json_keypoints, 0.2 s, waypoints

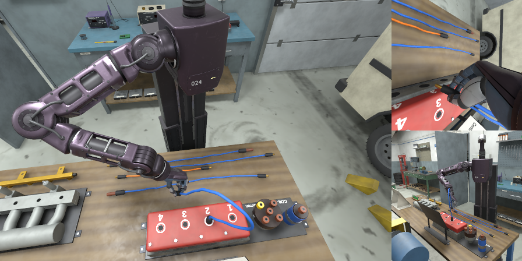R 328 -207 189, 51 -13 -85, -21 94 -27, 9, tips 12 27 104, 20 49 105, 5 50 104, -9 36 47, -18 35 43. Base. Camera 561 -250 803, -57 28 -77, 44 90 -1
{"arm": {"points": [266.7, -191.4, 291.0, 330.6, -220.6, 192.6, 324.4, -193.1, 184.8], "thumb": [12.3, 27.3, 104.4], "index": [19.8, 48.8, 105.1], "middle": [5.2, 49.7, 103.6], "ring": [-8.6, 36.3, 46.9], "little": [-18.4, 35.4, 42.7]}, "base": [0.0, 0.0, 0.000]}

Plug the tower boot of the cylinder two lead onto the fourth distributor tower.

{"arm": {"points": [266.2, -191.8, 289.8, 329.0, -216.7, 190.2, 324.8, -197.9, 184.8], "thumb": [12.5, 39.1, 100.5], "index": [18.8, 43.2, 102.9], "middle": [4.7, 44.4, 101.0], "ring": [-8.7, 36.5, 46.8], "little": [-18.1, 35.5, 42.8]}}
